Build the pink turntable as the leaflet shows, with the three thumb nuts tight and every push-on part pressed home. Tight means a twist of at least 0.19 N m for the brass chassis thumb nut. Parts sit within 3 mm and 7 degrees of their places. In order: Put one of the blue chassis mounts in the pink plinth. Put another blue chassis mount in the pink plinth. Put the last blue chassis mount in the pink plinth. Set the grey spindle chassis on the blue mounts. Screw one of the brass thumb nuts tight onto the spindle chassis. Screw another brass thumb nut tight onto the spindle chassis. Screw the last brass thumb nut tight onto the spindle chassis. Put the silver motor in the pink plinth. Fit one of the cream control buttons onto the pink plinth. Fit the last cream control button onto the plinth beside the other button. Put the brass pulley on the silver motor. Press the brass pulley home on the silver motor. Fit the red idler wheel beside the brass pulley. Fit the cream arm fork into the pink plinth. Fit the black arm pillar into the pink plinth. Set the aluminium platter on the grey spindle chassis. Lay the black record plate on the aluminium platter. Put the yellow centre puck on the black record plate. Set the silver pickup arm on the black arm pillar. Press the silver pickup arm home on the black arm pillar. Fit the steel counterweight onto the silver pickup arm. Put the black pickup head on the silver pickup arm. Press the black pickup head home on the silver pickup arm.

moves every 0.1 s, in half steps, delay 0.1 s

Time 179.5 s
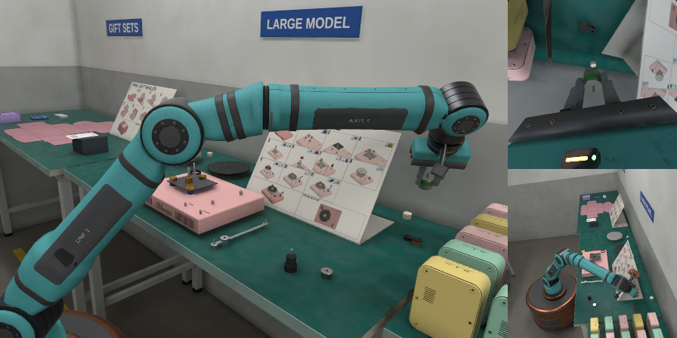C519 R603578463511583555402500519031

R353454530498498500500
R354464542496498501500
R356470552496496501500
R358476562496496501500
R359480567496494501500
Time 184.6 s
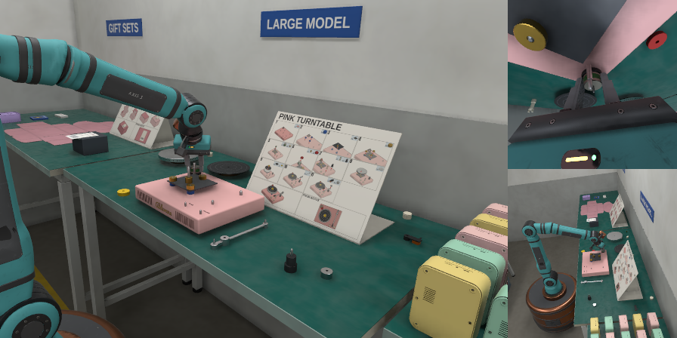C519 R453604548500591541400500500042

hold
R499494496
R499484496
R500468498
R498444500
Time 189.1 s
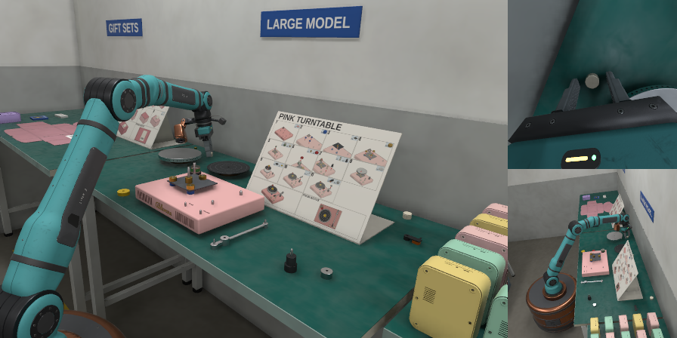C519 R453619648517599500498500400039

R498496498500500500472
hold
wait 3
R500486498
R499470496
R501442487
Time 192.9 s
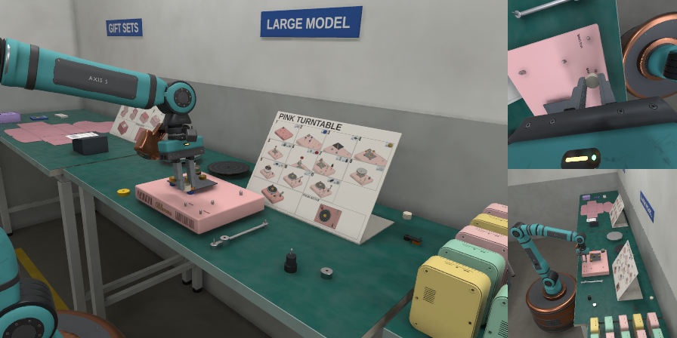C519 R458596480512599488428501431023

R497524497
R498512500
R498504500
hold
hold
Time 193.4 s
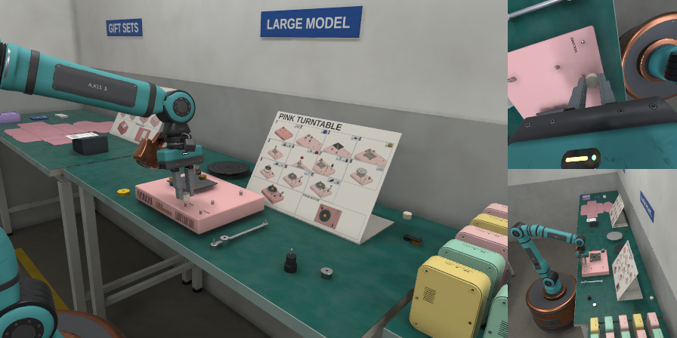C519 R457601480512599487427500431023

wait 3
R498508500
R498518500
R498528498500502500500
R500532498
R500530498
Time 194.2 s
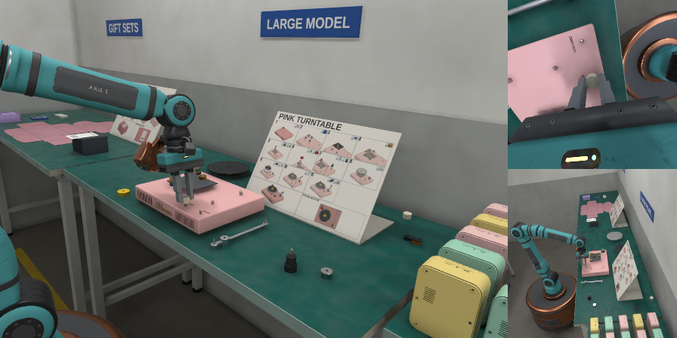C519 R457605480512599487427500432023

R500526498
R500524498
hold
R498516498
R498508498
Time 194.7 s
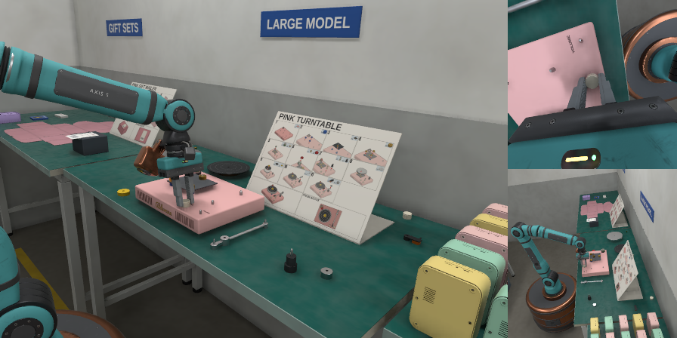C519 R458606480512598487427500432023

R498500498
R496492501
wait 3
R496490501500500502513
hold
hold
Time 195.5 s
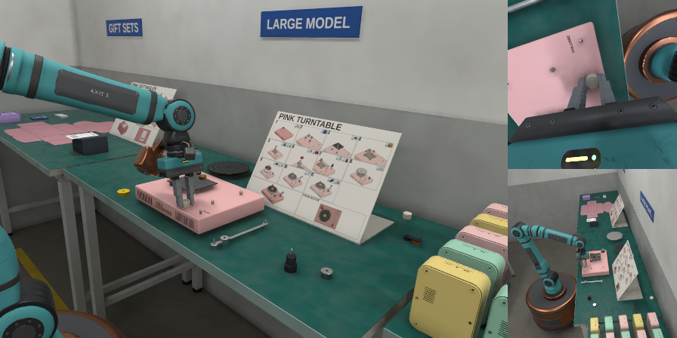C519 R457606480512599488427500432034

hold
R500492498
R502480498
R513460495502502502507
R537440490507506505500
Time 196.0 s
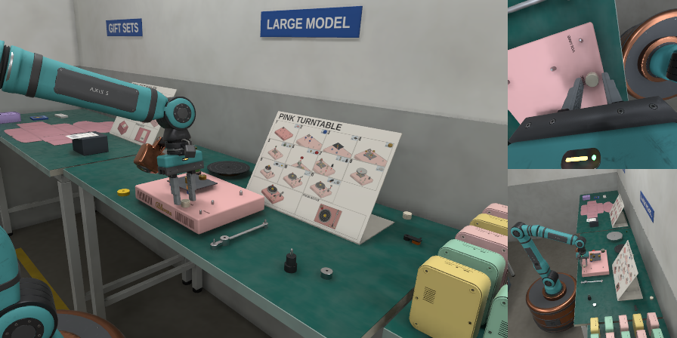C519 R458603480511599488427500432035

R570432481512512510500
R601432474517518515500
R624440469520520518500
R638450466522522518500
R644460465524524517500
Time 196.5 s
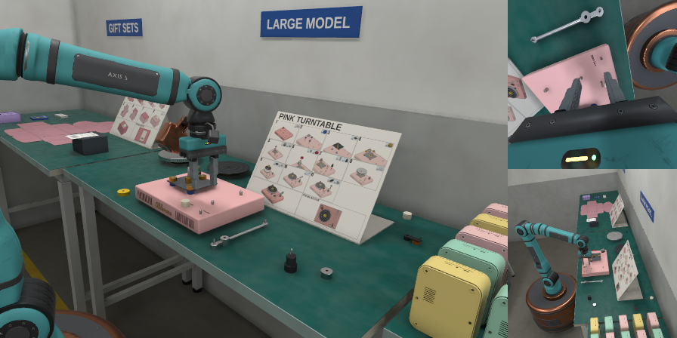C519 R477589475501600499420500440042

R646470466526524517500
R649476470528524516500
R651480471528524514500
R652484473528524514500
R652486475529524512500
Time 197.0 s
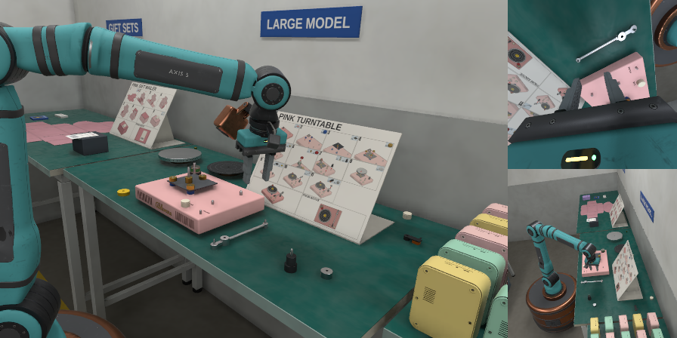C519 R510583467489597521410500456042

R653488479531524512500
R655490481531522510500
R656490485531522510500
R657492488533522509500
R658494494532522507500
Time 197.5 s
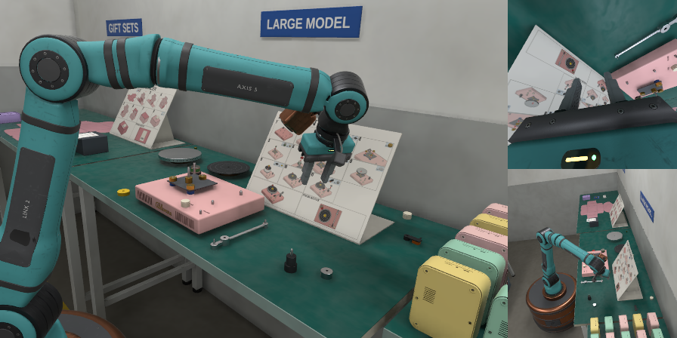C519 R545580462487588545404499473042

R659496498532522505500
R659500506532522505500
R659506515531522503500
R650512523529520502500
R636518532525520501500
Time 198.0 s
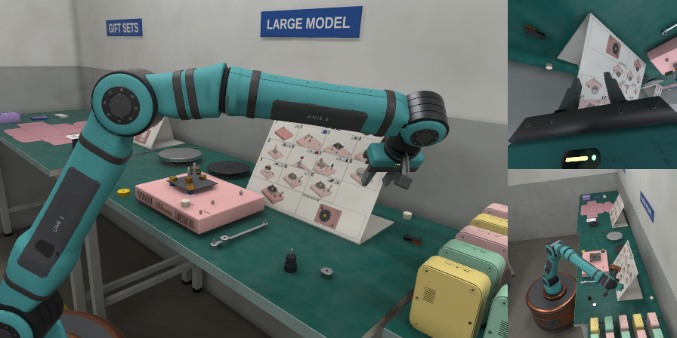C519 R581580462492574567401499489042

R617522540520518500500
R603528549516516501500
R594532555514514499500
R585538559510514500500
R572540556508512498500
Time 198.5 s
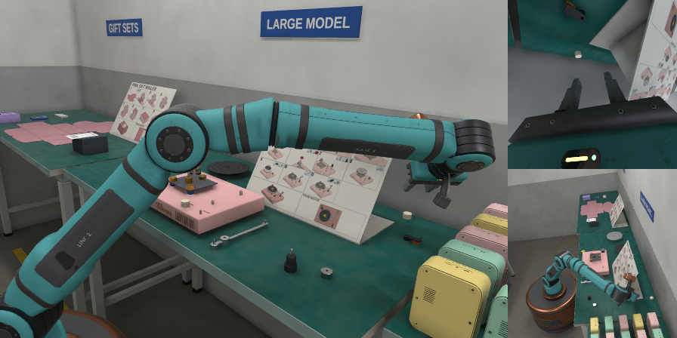C519 R607586471501564577400500501042

R556538551506508499500
R543538546504506499500
R532540544502502500500
R522542544
R510546545498498498500
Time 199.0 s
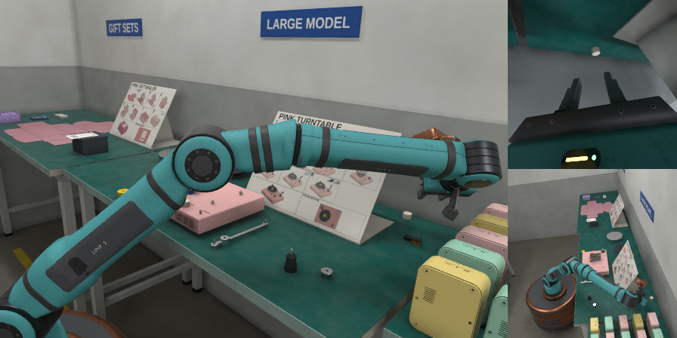C519 R619596481504562579400500506042

R496544546496498499500
R482540547496498499500
R473536545496498499500
R470530541496500501500
R475520534
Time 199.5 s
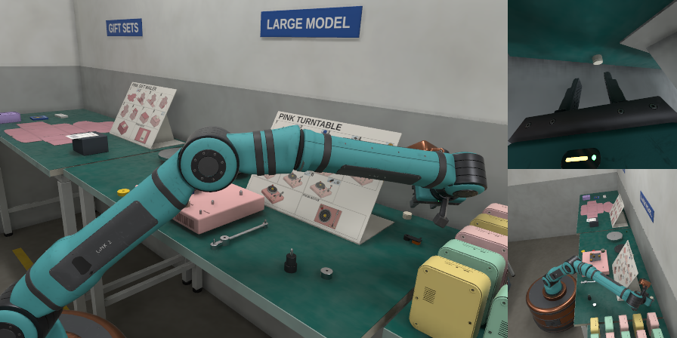C519 R617606492504564577400500504042

R486510519
R493504506
hold
hold
hold
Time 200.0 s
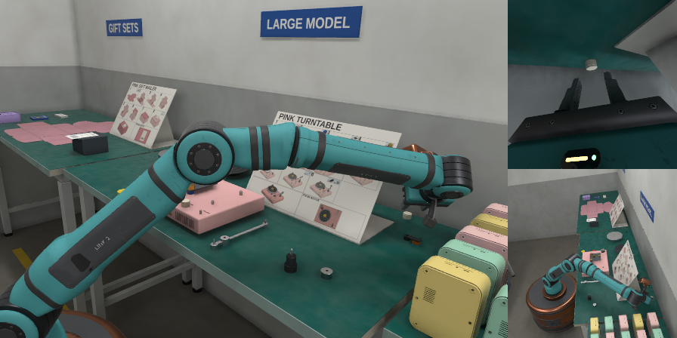C519 R615609495503564576400500505042

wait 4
R499504506500500498495
R499514515
R499526525
R498534529
R499534531
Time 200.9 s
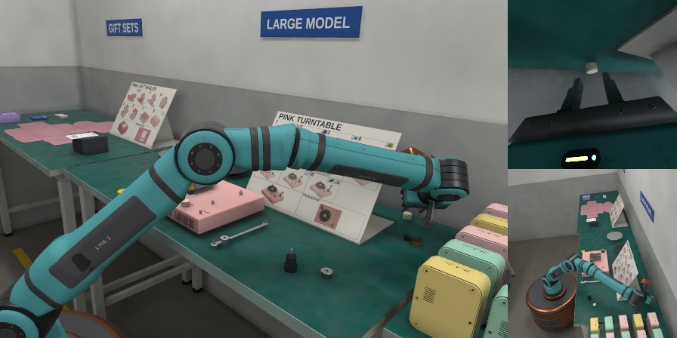C519 R615613499504564576400500505037

R498530527
R498518517
R497508507
hold
hold
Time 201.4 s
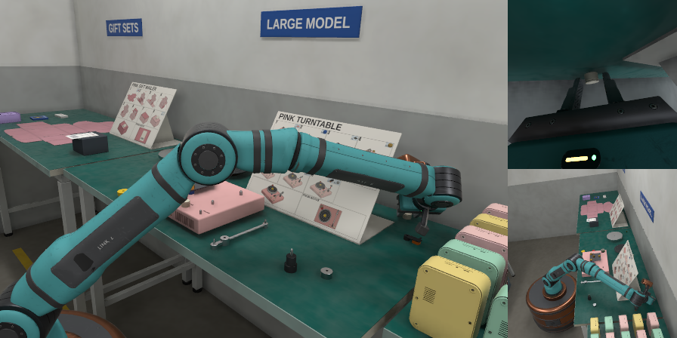C519 R615618503504564576400500505037

R500496498500500500463
hold
hold
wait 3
R496486493
R498476482
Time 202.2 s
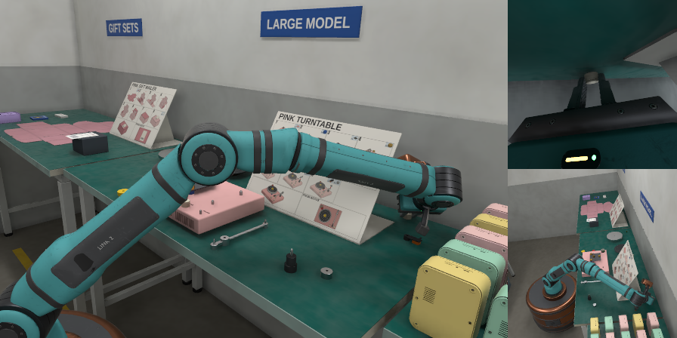C519 R615617503504565576400500505022

R500460469
R504454460
R513450458502504500500
R521450457502508500500
R526452458502508500500
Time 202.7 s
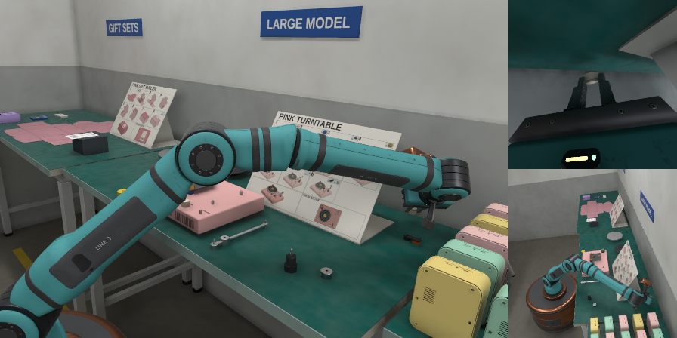C519 R616609495505564577400500506022

R525454456502508500500
R521454455504504499500
R515452454
R502450453
R487450452
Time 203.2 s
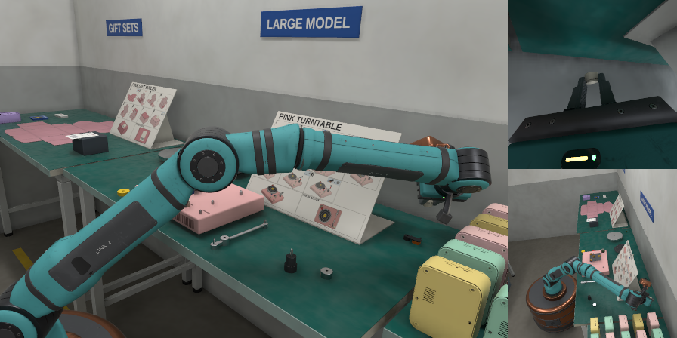C519 R621599485508563577401500510022

R467450452500498500500
R450450449500494500500
R433452447498490500500
R421454446494488501500
R411458448492486500500
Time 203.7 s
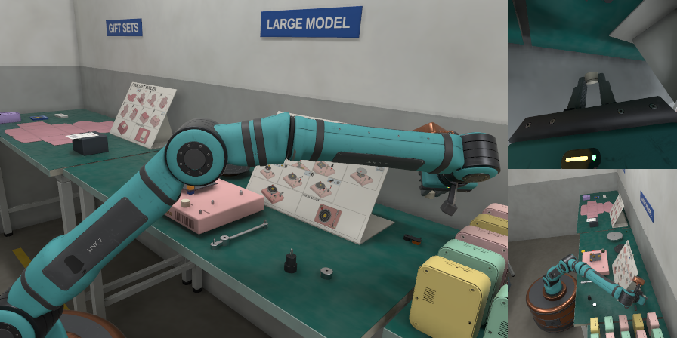C519 R612588474505563578400500506022

R403464449492486500500
R391468452492486500500
R378472455492488502500
R362476460492490502500
R351482465492494500500
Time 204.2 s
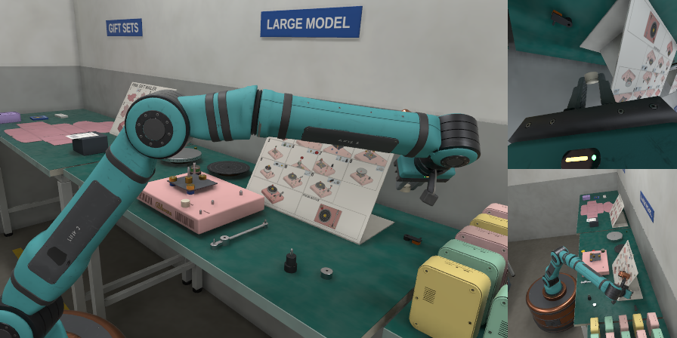C519 R588581463498567574400501497022

R345490472
R342494479498502500500
R343500483500504502500
R343500485502506502500
R344502487504506501500
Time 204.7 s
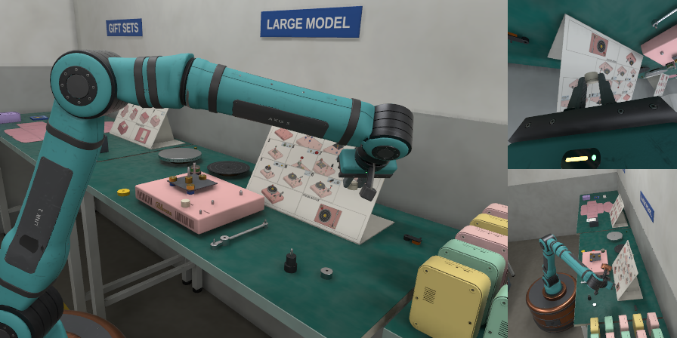C519 R554580458498568573400501497022

R345502491504508501500
R344504497504508501500
R343506501504506501500
R344506507504504501500
R345508513502504502500
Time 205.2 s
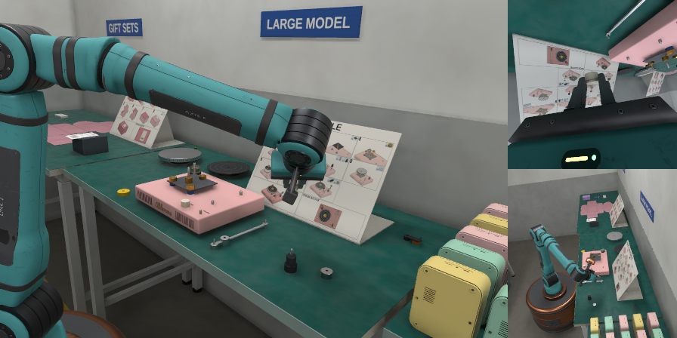C519 R518582458503565576400501503022

R345512523
R347514529
R350520537500500500500
R359528537
R380540532
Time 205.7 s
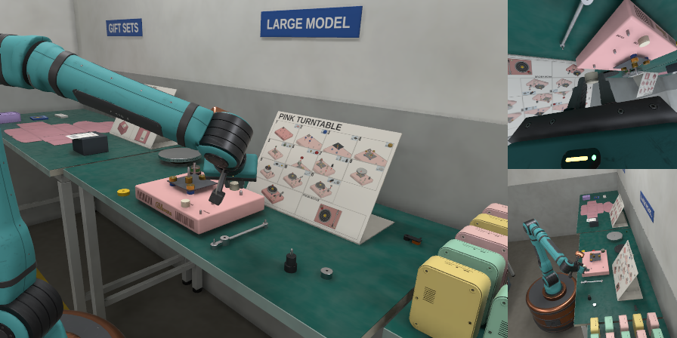C519 R484585464504564576400501505022

R409548526
R446552516
R475550507
R492540500
R498528498
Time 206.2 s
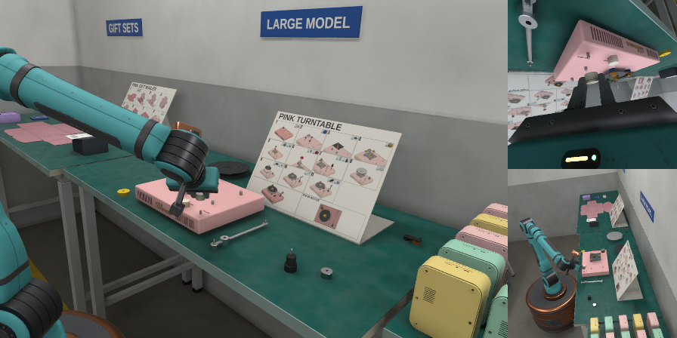C519 R469596469504564576400500504022

R498516498
hold
hold
hold
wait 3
R498506502
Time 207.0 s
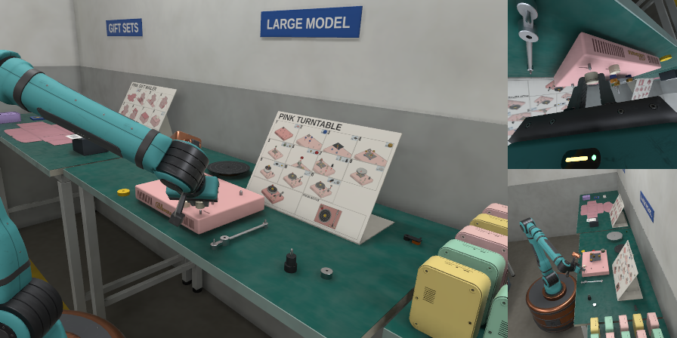C519 R469600469504565576400500504022

R499514504
R499524504
R499528504
R499528504
R499524504
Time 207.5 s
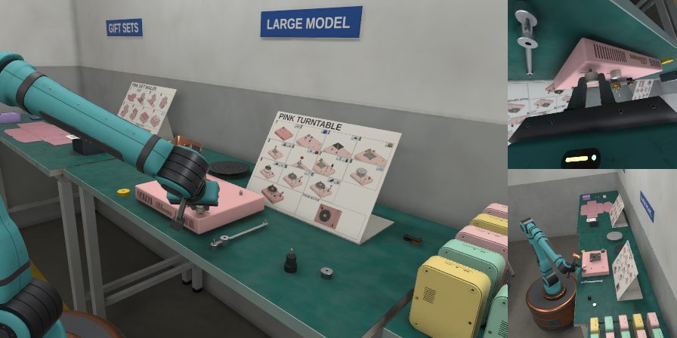C519 R469604470504564576400500504022

R498518502
hold
R498510500
R498506498
R498500498
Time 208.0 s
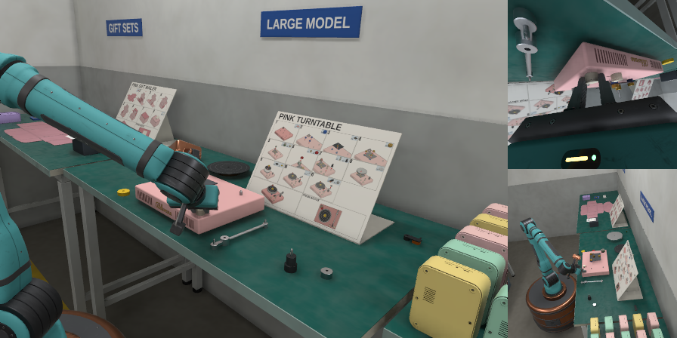C519 R469605470504563577400501504022

R497494497
hold
hold
R497494497500500500514
hold
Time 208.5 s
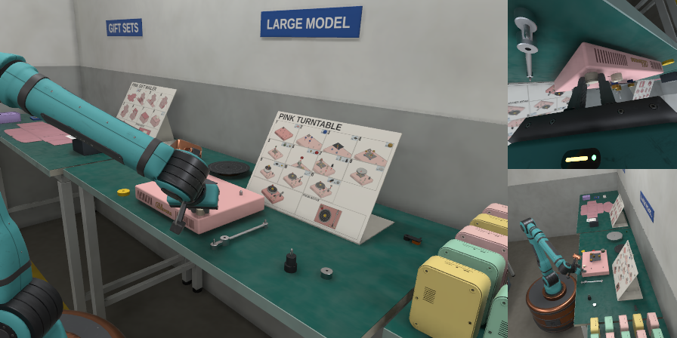C519 R469604469504564576400500504035

hold
hold
R500496500
R500484500
R498470500500500500504
R496452511498500500500
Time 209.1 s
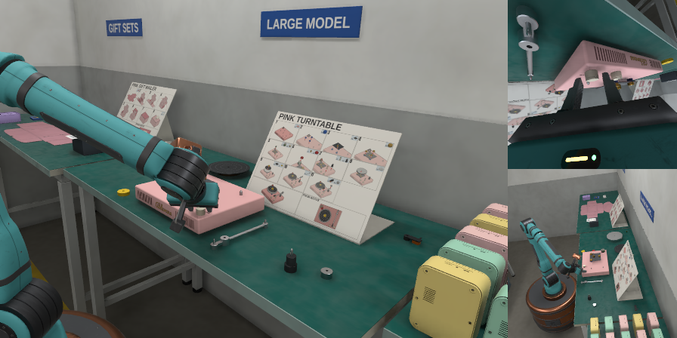C519 R469602469504564576400500504040

R495444526
R494456559494496501500
R491478592492494502500
R489494619490492502500
R488500634491494504500
